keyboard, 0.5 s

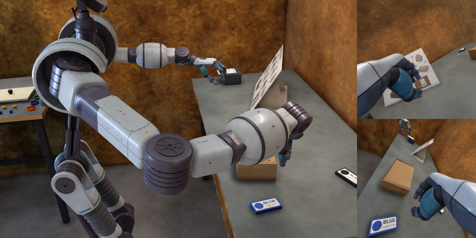R 319 763 1094, -1 100 0, 29 1 96, 26, tips 21 35 153, 30 81 154, 6 81 154. L 169 784 1912, 49 83 -27, -82 55 18, 28, tips 21 -33 153, 34 -82 155, 9 -82 154. Base. Camera 946, -3 47 88, 100 7 0

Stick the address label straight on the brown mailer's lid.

L> a16 f18 w115 i2 q10 l9
